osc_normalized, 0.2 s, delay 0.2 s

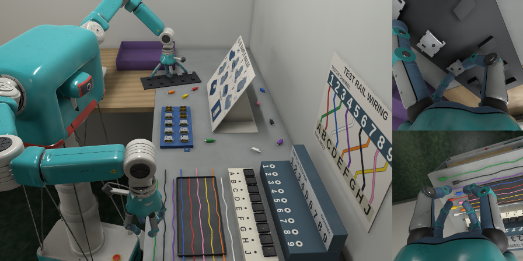R 523 -451 167, -1 0 -100, 68 73 0, 33, tips 0 -23 123, 22 0 123, 0 23 123, -23 0 123. L 254 637 15, 1 0 -100, 55 -84 0, 24, tips 0 20 111, 93 0 111, 0 -17 110, -94 0 111. Base. Camera 761 -992 870, -17 80 -58, 97 22 2

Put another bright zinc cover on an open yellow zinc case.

[0.000, 0.000, 0.000, 0.000, 0.000, 0.000, 0.48, 0.000, 0.000, 0.000, 0.000, 0.000, 0.000, 0.000, 0.000, 0.000, 0.000, 0.000, 0.000, 0.053, -0.112, 0.115, 0.001, 0.001, 0.180, 0.86, 0.000, 0.000, 0.000, -0.024, 0.000, 0.014, 0.000, 0.000, 0.000, 0.025, 0.000, 0.016, 0.000, 0.000, 0.000]
